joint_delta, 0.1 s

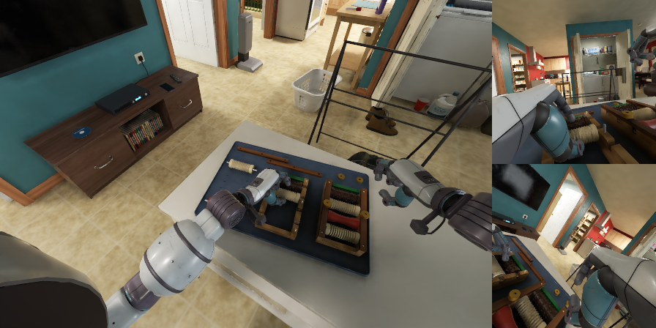R joints 63 69 -64 126 23 -36 53, 640 -208 961, 34 17 -92, 83 41 38, 11, tips 24 36 134, 26 81 135, 8 54 93. L joints 12 20 -18 120 16 -34 31, 607 51 841, 40 -53 -75, -89 -2 -46, 25, tips 21 -26 153, 22 -89 154, 9 -54 88. Torso joints 506. Camera 171 28 1472, 61 23 -76, 36 -93 0

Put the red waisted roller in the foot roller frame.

R500500500500500499500501t500500499i499500500m500500500 L505519518551523432519501t500500500i500500500m500500503
